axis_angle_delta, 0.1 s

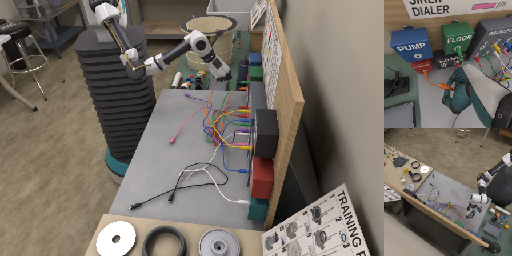R 531 -381 946, 18 50 -85, 63 -72 -29, 1, tips 18 34 106, 19 56 109, 7 45 62, -11 44 55, -22 42 50. Base. Camera 306 -1494 1583, 4 77 -64, 99 -10 -5

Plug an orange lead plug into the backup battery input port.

position: 1.4 -0.2 0.0; rotation: -0.07 -0.07 -1.00 17.6; gripper: 0.0; thumb: 0.2 1.8 -1.1; index: 0.4 -2.0 -1.5; middle: 0.0 0.0 0.0; ring: 0.0 0.0 0.0; little: 0.0 0.0 0.0
base: 0.0 0.0 0.0
